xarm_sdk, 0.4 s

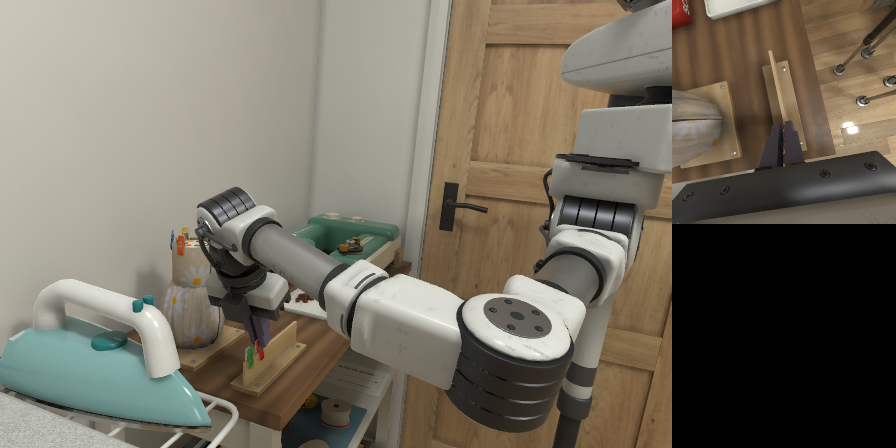R 712 -25 73, -15 -39 -91, -93 37 0, 5. Camera 618 629 401, -2 -98 -21, -100 0 7
arm.set_servo_cartesian([711.6, -25.2, 73.3, -179.9, -24.5, -111.6])
arm.set_gripper_position(36)

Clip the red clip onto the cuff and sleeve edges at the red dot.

arm.set_servo_cartesian([713.6, -26.8, 89.0, -179.8, -24.7, -110.2])
arm.set_gripper_position(13)
